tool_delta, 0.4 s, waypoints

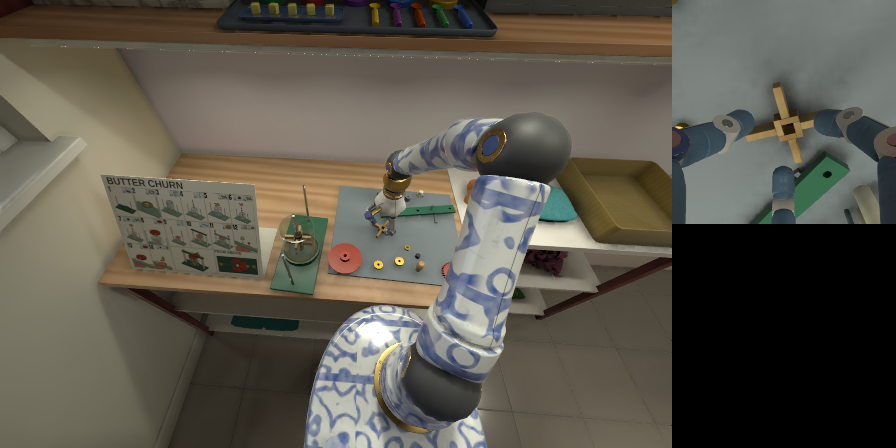R 159 679 487, -1 100 0, -17 0 99, 50, tips 0 -33 147, 29 17 147, -29 16 147. Base. Camera 737, 0 81 58, 100 0 0

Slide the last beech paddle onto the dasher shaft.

R497499535501499500499t500500500i500500500m500500500 B500500500
